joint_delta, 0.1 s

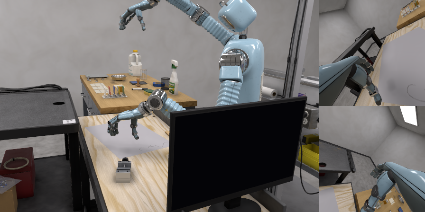R joints 125 34 -73 67 -102 87 -119, 591 62 553, 0 0 -100, 100 0 0, 108, tips 16 23 126, 25 155 127, 7 155 127, -11 156 122, -28 156 103. L joints -3 28 31 117 45 -77 -14, 428 410 97, -1 0 -100, -100 3 1, 93, tips 16 -35 127, 25 -143 127, 7 -144 127, -11 -144 122, -28 -147 106. Torso joints 486. Camera -169 1415 562, 39 -88 -27, -91 -41 3

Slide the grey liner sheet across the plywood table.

R500500500499500500499500 L537489444485495501478501t500500499i500500500m500500500r500500500l500500500
